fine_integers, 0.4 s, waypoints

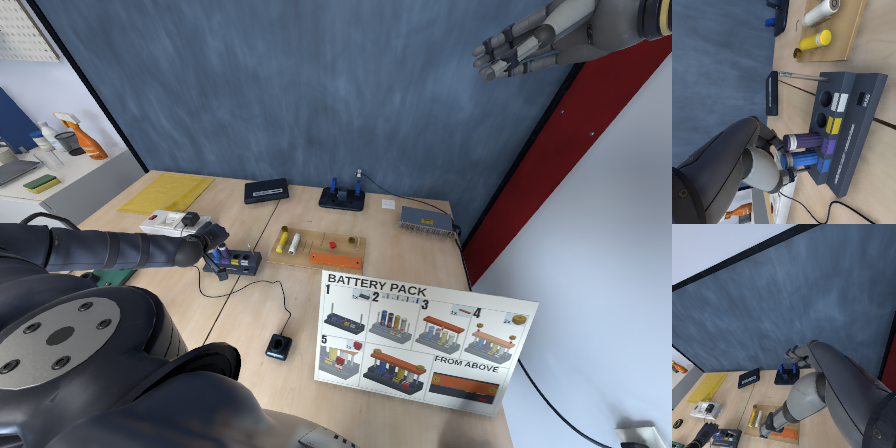R 561 38 610, -16 80 -57, 98 20 0, 96, tips 15 -12 123, 21 106 124, 4 106 125, -13 107 122, -28 104 102. L 350 626 88, 1 64 -77, -100 -1 -2, 10, tips 15 -28 124, 16 -62 126, 7 -44 66, -10 -42 58, -22 -41 53. Base. Head 29 46. Camera 121 39 681, 61 33 -72, 48 -88 0
56062,3809,61013,-14464,-17745,-7541,9600,1494,-1205,12306,2111,10565,12424,395,10633,12532,-1254,10668,12163,-2812,10437,10222,35014,62601,8768,-18289,17980,6452,967,1497,-2843,12446,1560,-6247,12577,674,-4374,6604,-1026,-4236,5847,-2199,-4098,5308,0,0,0,4983,7978

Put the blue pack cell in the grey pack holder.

56073,3786,61006,-14463,-17744,-7542,9600,1492,-1200,12307,2112,10562,12425,393,10631,12533,-1256,10666,12164,-2813,10435,10223,34993,62609,8711,-18297,17983,6458,1244,1489,-2611,12449,1521,-6486,12592,676,-4370,6524,-1023,-4307,5874,-2183,-4093,5232,-1,0,2,4982,7976
